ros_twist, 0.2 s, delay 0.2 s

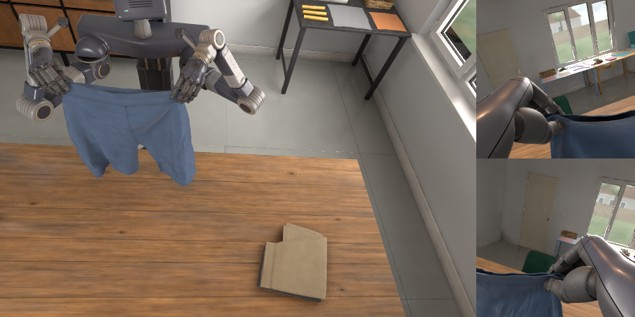R 428 -173 1332, 43 52 -74, 86 0 50, 0, tips 17 39 125, 21 53 126, 4 48 126, -12 47 122, -28 49 109. L 430 166 1332, 44 -47 -76, -87 0 -50, 0, tips 14 -41 125, 22 -53 126, 2 -48 126, -13 -47 122, -28 -49 110. Base. Camera 1178 271 2044, -58 11 -81, 2 99 12

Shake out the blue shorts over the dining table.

right_twist: {linear: {x: 0.000, y: 0.000, z: 0.000}, angular: {x: 0.00, y: 0.00, z: 0.00}}
right_gripper: {position: 0.000}
right_thumb: {thumb_x: 0.000, thumb_y: 0.000, thumb_z: 0.000}
right_index: {index_x: 0.000, index_y: 0.000, index_z: 0.000}
right_middle: {middle_x: 0.000, middle_y: 0.000, middle_z: 0.000}
right_ring: {ring_x: 0.000, ring_y: 0.000, ring_z: 0.000}
right_little: {little_x: 0.000, little_y: 0.000, little_z: 0.000}
left_twist: {linear: {x: 0.000, y: 0.000, z: 0.000}, angular: {x: 0.00, y: 0.00, z: 0.00}}
left_gripper: {position: 0.000}
left_thumb: {thumb_x: 0.000, thumb_y: 0.000, thumb_z: 0.000}
left_index: {index_x: 0.000, index_y: 0.000, index_z: 0.000}
left_middle: {middle_x: 0.000, middle_y: 0.000, middle_z: 0.000}
left_ring: {ring_x: 0.000, ring_y: 0.000, ring_z: 0.000}
left_little: {little_x: 0.000, little_y: 0.000, little_z: 0.000}
cmd_vel: {linear: {x: 0.000, y: 0.000}, angular: {z: 0.00}}
